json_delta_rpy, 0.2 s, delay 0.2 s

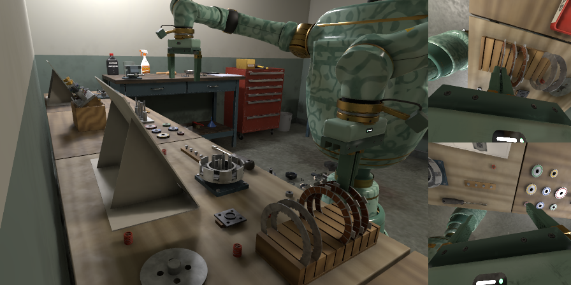R 501 -367 261, 0 0 -100, 36 -93 1, 110. L 469 259 121, 0 0 -100, 100 2 0, 3. Base. Camera 907 526 342, -49 -82 -31, -86 51 2

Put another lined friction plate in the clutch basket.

{"left": {"position": {"x": -0.2, "y": -24.1, "z": 23.3}, "grip": 0.00}}
